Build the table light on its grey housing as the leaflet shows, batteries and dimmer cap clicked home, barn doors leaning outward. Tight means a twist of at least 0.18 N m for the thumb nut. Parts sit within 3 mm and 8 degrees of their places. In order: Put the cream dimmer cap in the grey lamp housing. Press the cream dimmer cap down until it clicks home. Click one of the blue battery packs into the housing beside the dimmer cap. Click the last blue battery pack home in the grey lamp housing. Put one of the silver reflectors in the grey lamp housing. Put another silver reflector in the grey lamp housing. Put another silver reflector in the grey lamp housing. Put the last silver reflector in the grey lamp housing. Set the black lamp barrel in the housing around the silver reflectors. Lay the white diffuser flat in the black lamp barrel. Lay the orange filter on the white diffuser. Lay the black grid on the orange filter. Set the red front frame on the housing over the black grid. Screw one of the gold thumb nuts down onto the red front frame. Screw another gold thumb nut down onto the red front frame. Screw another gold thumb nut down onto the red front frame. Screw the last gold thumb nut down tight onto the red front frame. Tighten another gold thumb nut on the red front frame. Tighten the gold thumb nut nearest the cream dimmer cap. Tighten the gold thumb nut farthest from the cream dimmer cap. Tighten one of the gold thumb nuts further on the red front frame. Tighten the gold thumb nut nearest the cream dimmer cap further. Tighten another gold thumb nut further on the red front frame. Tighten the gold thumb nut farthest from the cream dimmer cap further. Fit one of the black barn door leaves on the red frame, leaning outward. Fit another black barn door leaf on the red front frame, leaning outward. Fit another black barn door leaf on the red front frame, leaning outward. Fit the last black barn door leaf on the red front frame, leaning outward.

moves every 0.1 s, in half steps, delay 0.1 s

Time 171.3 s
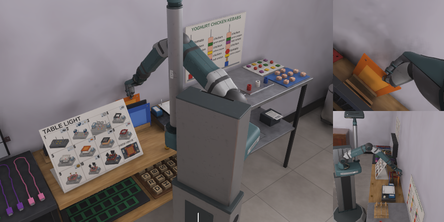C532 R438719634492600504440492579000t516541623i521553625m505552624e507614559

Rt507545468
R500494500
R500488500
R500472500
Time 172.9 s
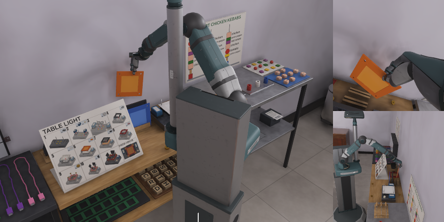C532 R448681634472596497469494595000t516541623i521553625m505552624e520592547

R573534494476562543500
R573536492478562545500
R575536490476562546500
R572536487476560546500
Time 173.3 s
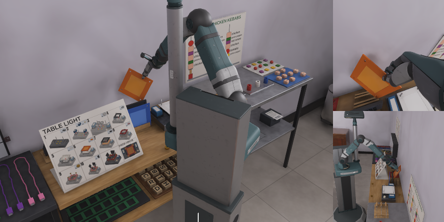C532 R462688633442582501514509599000t516541623i521553625m505552624e526588546

R570536486478560548500
R570538483479560549500
R569538482478558550500
R567540481478558550500
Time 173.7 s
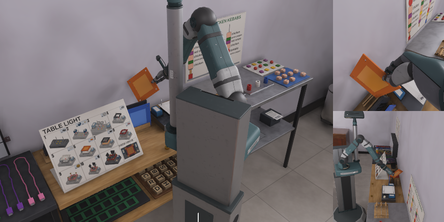C532 R475695630421559520546535582000t516541623i521553625m505552624e530587547

R564540478478558553500
R564540475478556553500
R563538474479556555500
R558538472479554555500
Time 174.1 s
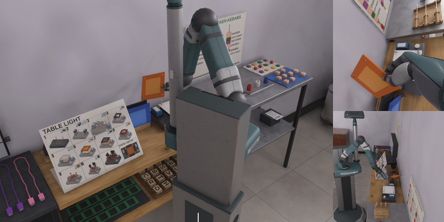C532 R490703626419529550554569548000t516541623i521553625m505552624e531589551

R557538471481554556500
R555538470481552556500
R554538471481552556500
R547544473482546552500
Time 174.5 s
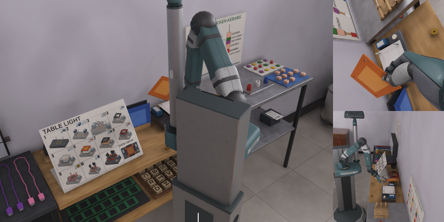C532 R501709621433510573537590522000t516541623i521553625m505552624e531593555

R537552477487538543500
R525550485491526530500
R512540492495512514500
R504524498499504504500
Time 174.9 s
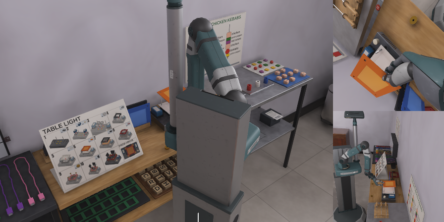C532 R509719618451501587514599507000t516541623i521553625m505552624e529601563

R501512499
hold
hold
hold
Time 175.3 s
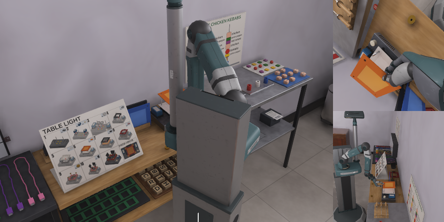C532 R509722617451501587514599507000t516541623i521553625m505552624e528605565

hold
R500508500496500499500
R500518500490500496500
R500528500488500495500
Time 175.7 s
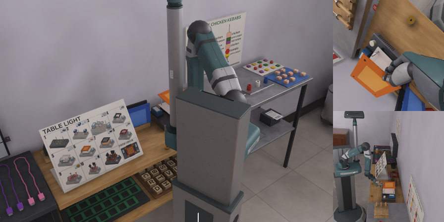C532 R509723617452503587515599504000t516541623i521553625m505552624e528605565

R499532501488500495500
R499528501
R500520500
R501512499
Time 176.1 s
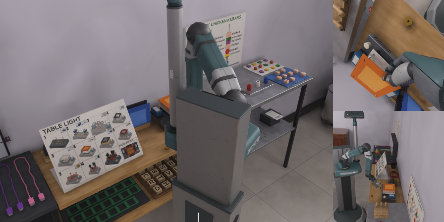C532 R509729618452510587517598498000t516541623i521553625m505552624e528607566

R500504500500500500500
hold
hold
hold
Rt503525488i498481491m500492496
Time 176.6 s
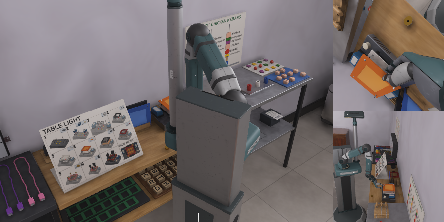C532 R509730618452510587517598498000t516541623i521553625m505552624e527608567

Rt499500500i500499500m500499500
Rt500498500i500502500m500502500
Rt500497500i499504500m500504500
R501500499t500494499i500508499m500508500
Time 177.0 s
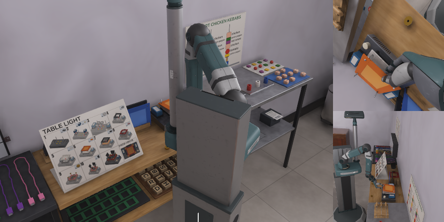C532 R509730618452510587517598498002t516537624i521556626m505554624e527608567

Rt499493500i500508499m499510500
Rt499495501i500505500m499511501
Rm499511502
R500504500497500497500m498512504
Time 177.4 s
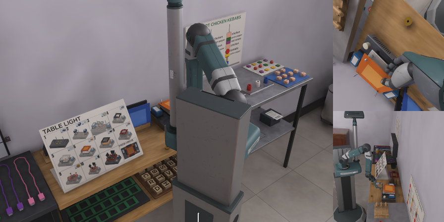C532 R509730617452510587517598498014t515531624i521563625m505558622e527608567

R501504499494500497500m498512504
R501504499488500495500m498512504
R503504497480500492500i500499500m499509503
R504506496473500488500
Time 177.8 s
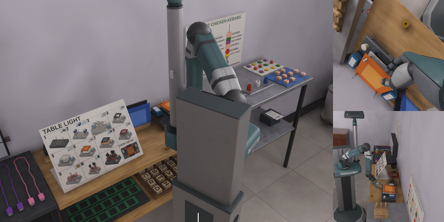C532 R509731616452520585521597489017t515531624i521563626m503564625e528605565

R503508497470500488500m500507503
R503512497470500488500m500506503
R504516496474500490500
R503516500480500492500m500506503
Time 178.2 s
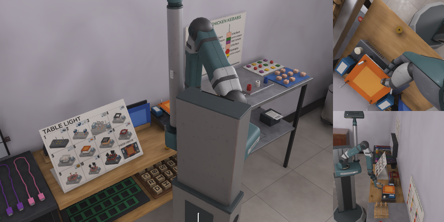C532 R510733615454538580528592472019t515531624i521562626m503568627e529601562

R501518501484500494500m501495499
R500516500m501493498
R500510500496500499500m501493498
R503498494
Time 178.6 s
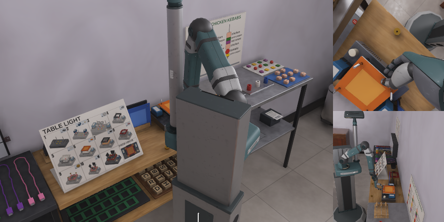C532 R510737615456547576532588464017t515531624i521562626m504564626e529602563

R505480486
R508468480
R509466478
R506474484
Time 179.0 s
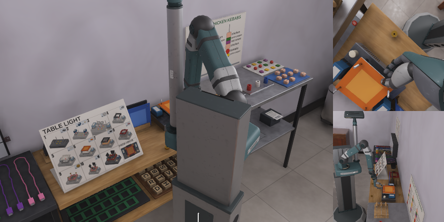C532 R511732611456548576532588464016t515531624i521562626m505562626e531597559

R504486493
R503494497
hold
hold
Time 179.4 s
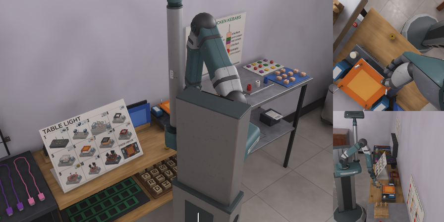C532 R512730610456548576532588463016t515531624i521562626m505562626e531595558

hold
R493488502503490497500t500498500i500502500m500502500
R486470506505478491500
R475444509509460484500
R464422515515444478500
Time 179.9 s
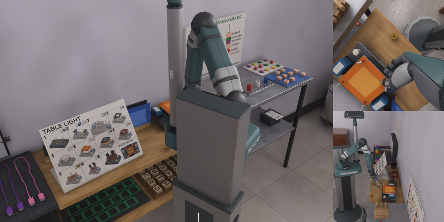C532 R510727611452547574537587468019t515530624i521564625m504564626e532593556

R457410520519434474500
R453408522519430471500
R450424522520428470500
R447448519520428470500
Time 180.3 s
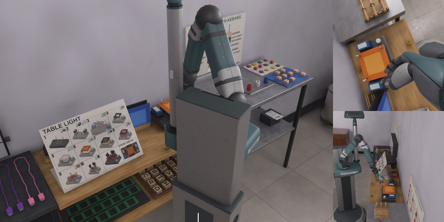C532 R501710614432551553560580500020t515529624i521564626m504564626e535584545

R444472516520428470500
R443488515520428470500
R444496513523428469500
R442496512523428469500
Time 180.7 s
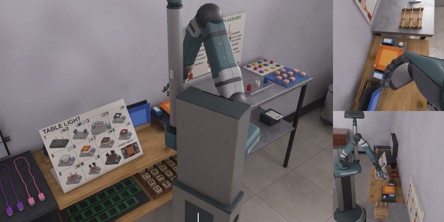C532 R490703616425562522564563544020t515529624i521564626m504564626e534583542

R439496509523428469500
R438496508523428469500
R438496505524430471500
R438496502524430471500
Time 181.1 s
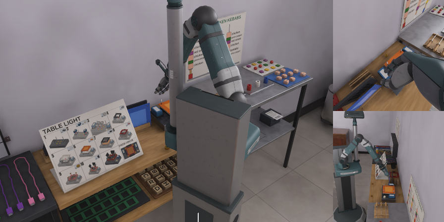C532 R477702618438578493538537585020t515529624i521564626m504564626e529586545

R436496501526430469500
R436496498527428471500
R436496495527430471500
R436498492527430471500
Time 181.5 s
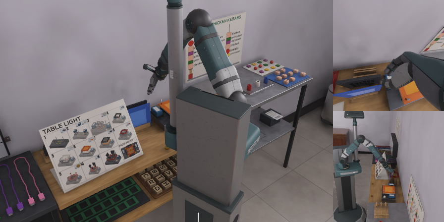C532 R465702618464592484495515599020t515529624i521564626m504564626e523589546

R435500491529432472500
R437504491527436474500
R450520492523446478500
R463536493518460484500
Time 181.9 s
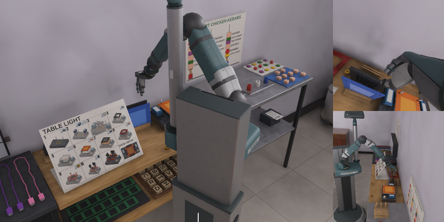C532 R454703617487599490455503589020t515529624i521564626m504564626e518592546

R480538495510478493500
R493530496504492498500
R497516497
R499508499500500500500
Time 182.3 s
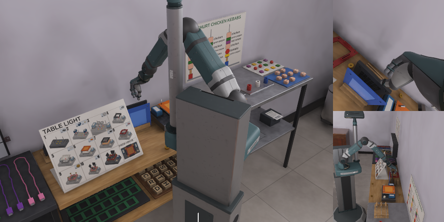C532 R449710617497600497439500579020t515529624i521564626m504564626e514597549

hold
hold
hold
R504516496499500499500
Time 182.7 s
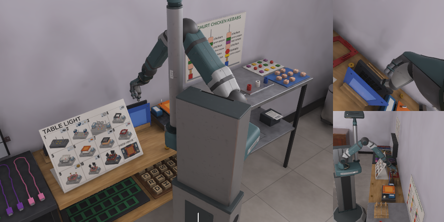C532 R449711616497600497439500579020t515529624i521564626m504564626e513597549

R505534491497500497500
R504542493497500497500
R500538497
R500526500
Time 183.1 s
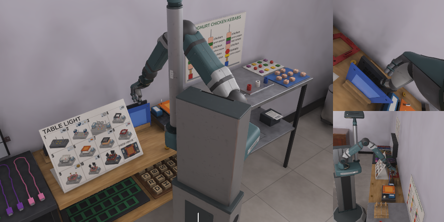C532 R450718615498600496439502579020t515529624i521564626m504564626e511601551

hold
hold
R501498499
hold
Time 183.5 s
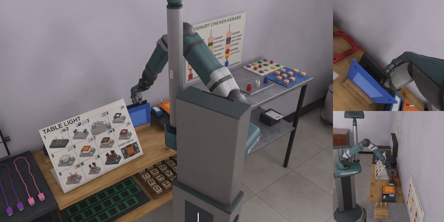C532 R450720615498600496439502579020t515529624i521564626m504564626e511602552

hold
Rt500505500i500494500m500494499
hold
Rt500505500i500494500m500494500
Rt500505500i500494500m500495500
Rt500504500i500499500m500495500
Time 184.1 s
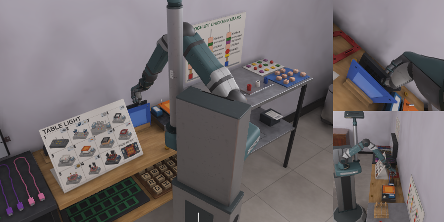C532 R450720615498600496439502579010t515534624i521559626m504558625e511602552

Rt501500500m500497500
Rt502520493i499485494m500494497
Rt505538480i498472486m500487493
Rt508548466i497464478m501482488
Rt508547467m501483489
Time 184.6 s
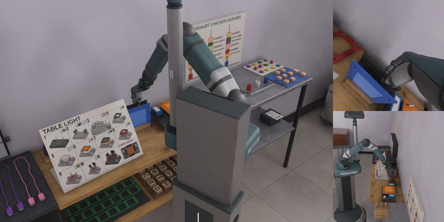C532 R450720615498600496439502579004t515537624i521557626m504555625e511602552

Rt508547467i497464478m502482489
Rt507547468m502482490
R501496499499500499500
R501488499
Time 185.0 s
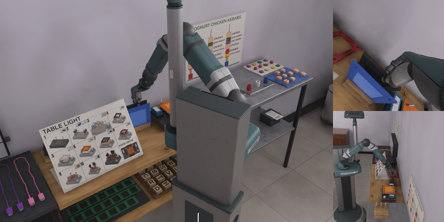C532 R450720615498600496439502579003t516538624i521556626m504555625e511602552

R500472500
R500452500
R501430499
R501410499
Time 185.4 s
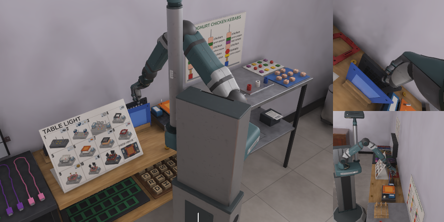C532 R450713615498600495439502579002t516538624i521556626m502555625e514597549

R500394500
R500386500
R503392500499504501500
R510406501496510504500
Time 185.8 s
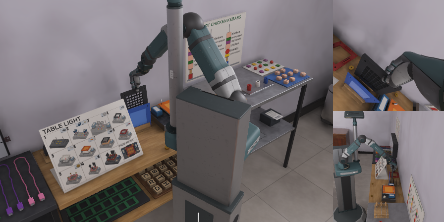C532 R450694615498600496439502579002t515538624i521556626m502555625e519589543

R520436505492524512500
R536474509487542523500
R548506510483556530500
R557524512480564536500
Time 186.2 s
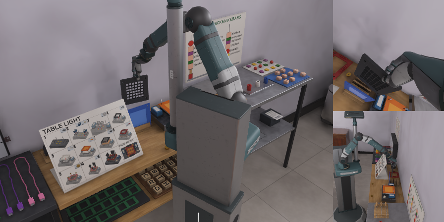C532 R454680616488599491454502589002t515538624i521556626m502555625e525583538

R560530512480566539500
R560534509482566540500
R561534508482566543500
R561534505482564543500
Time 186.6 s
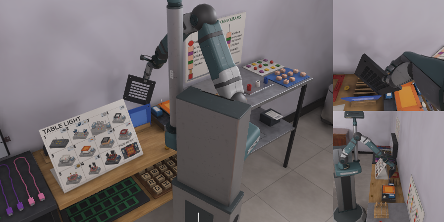C532 R466687618453588492503511599002t515538624i521556626m502555625e531581538

R560534503480564545500
R559536501480564545500t507547468m503481489
R558536499481562547500
R559538498481562547500
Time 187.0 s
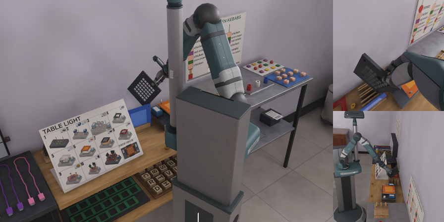C532 R475692620429570507537528589003t515538624i521556626m503555625e532582540

R558538496482560549500
R556538495482560552500
R554536495482558552500
R553538492484558553500
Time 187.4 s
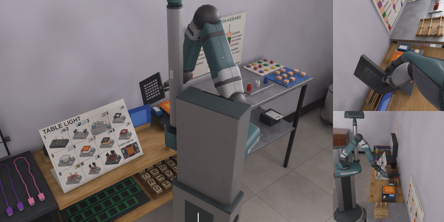C532 R488700620417541538556559558003t515538624i521556626m504555625e533585546

R552538491484556556500
R551538490484556556500
R548536490484554556500
R546536488482552557500
